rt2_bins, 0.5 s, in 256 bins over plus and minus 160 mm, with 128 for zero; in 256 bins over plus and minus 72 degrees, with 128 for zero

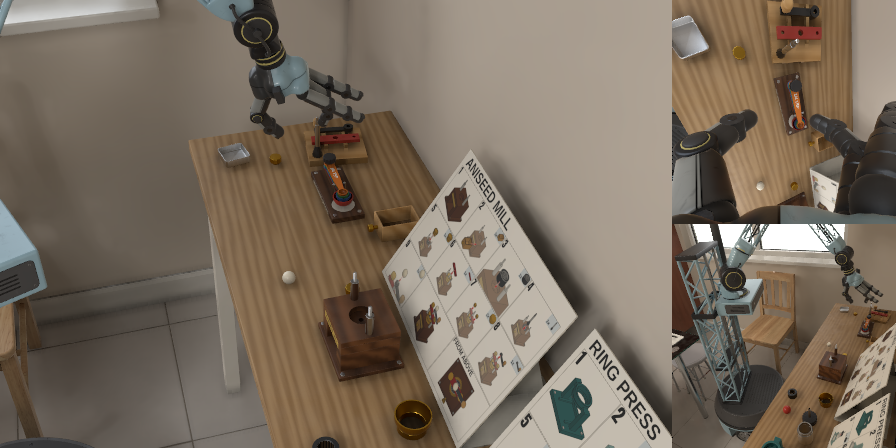R 769 52 174, 34 0 -94, 77 -57 28, 70, tips 0 -48 175, 30 124 158, 0 45 176, -30 122 160. Camera -75 -1192 1156, 46 61 -64, 80 -59 1

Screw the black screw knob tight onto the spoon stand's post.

0 123 129 135 125 116 133 138 128 127 129 128 128 127 128 128 128 128 127 128
